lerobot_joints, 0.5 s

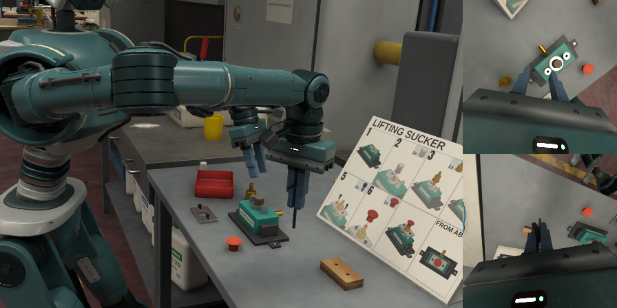R joints 109 41 -110 86 -75 83 166, 523 -231 192, 0 1 -100, -83 56 0, 4. L joints 61 33 -61 113 -121 95 40, 462 88 133, 29 -15 -94, -48 -88 0, 38. Torso joints 433. Base. Camera 417 -1061 547, -2 95 -31, 100 4 5
{"right_j1.pos": 108.6, "right_j2.pos": 40.9, "right_j3.pos": -110.3, "right_j4.pos": 85.7, "right_j5.pos": -75.0, "right_j6.pos": 82.8, "right_j7.pos": 165.5, "right_grip.pos": 4, "left_j1.pos": 61.2, "left_j2.pos": 33.0, "left_j3.pos": -61.5, "left_j4.pos": 113.2, "left_j5.pos": -121.4, "left_j6.pos": 95.0, "left_j7.pos": 39.6, "left_grip.pos": 35, "t1.pos": 432.7, "forward.pos": 0.0, "left.pos": 0.0, "turn_left.pos": 0.0}

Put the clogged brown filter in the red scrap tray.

{"right_j1.pos": 108.5, "right_j2.pos": 40.9, "right_j3.pos": -110.3, "right_j4.pos": 85.7, "right_j5.pos": -75.0, "right_j6.pos": 82.8, "right_j7.pos": 165.5, "right_grip.pos": 0, "left_j1.pos": 62.7, "left_j2.pos": 24.2, "left_j3.pos": -64.5, "left_j4.pos": 107.8, "left_j5.pos": -124.4, "left_j6.pos": 95.4, "left_j7.pos": 42.9, "left_grip.pos": 35, "t1.pos": 432.7, "forward.pos": 0.0, "left.pos": 0.0, "turn_left.pos": 0.0}
